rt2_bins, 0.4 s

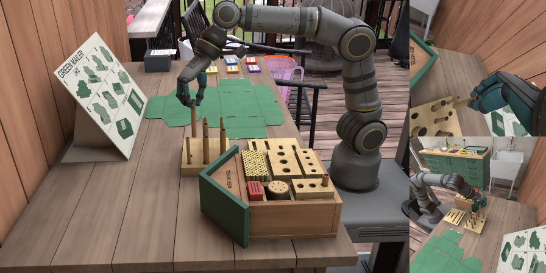R 515 68 1032, 0 -1 -100, 85 53 0, 6, tips 13 28 105, 18 47 105, 4 47 106. Base. Camera 483 894 1400, 1 -87 -49, -100 1 -3

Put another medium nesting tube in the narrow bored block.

0 81 174 156 128 129 152 255 128 128 128 128 128 128 128 128 128 128 128 128
